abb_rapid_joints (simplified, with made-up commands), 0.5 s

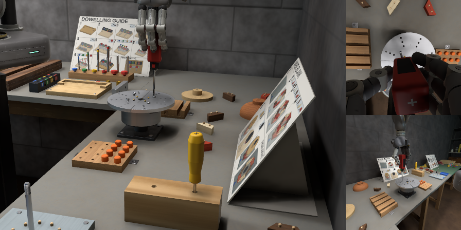R joints -71 21 -34 106 -10 64 83, 457 325 282, 9 -6 -99, 42 -90 10, 37, tips 0 -27 175, 30 22 177, 0 33 179, -30 22 177. Torso joints 785. Camera 1241 -630 478, -57 76 -33, 80 61 3
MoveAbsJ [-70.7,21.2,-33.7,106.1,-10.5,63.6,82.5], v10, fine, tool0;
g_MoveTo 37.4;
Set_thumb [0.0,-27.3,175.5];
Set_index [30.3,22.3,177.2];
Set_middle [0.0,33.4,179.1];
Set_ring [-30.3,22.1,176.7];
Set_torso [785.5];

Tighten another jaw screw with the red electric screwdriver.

MoveAbsJ [-70.4,21.7,-33.5,106.3,-10.0,63.1,82.5], v10, fine, tool0;
g_MoveTo 22.3;
Set_thumb [0.0,-17.4,172.0];
Set_index [30.3,21.4,177.2];
Set_middle [0.0,18.8,176.1];
Set_ring [-30.3,20.6,176.8];
